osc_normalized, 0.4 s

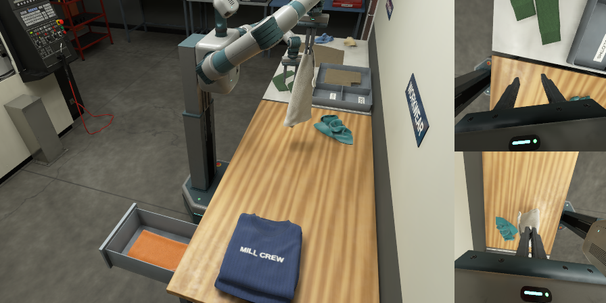R 527 -86 1396, 0 0 -100, -100 -1 0, 6. L 397 383 1007, 0 0 -100, 94 35 0, 59. Base. Camera 640 -1539 1941, -27 73 -63, 94 33 -2

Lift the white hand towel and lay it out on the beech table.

[0.000, 0.000, 0.000, 0.000, 0.000, 0.000, 0.93, 0.000, 0.000, 0.000, 0.000, 0.000, 0.000, 0.08, 0.000, 0.000, 0.000]
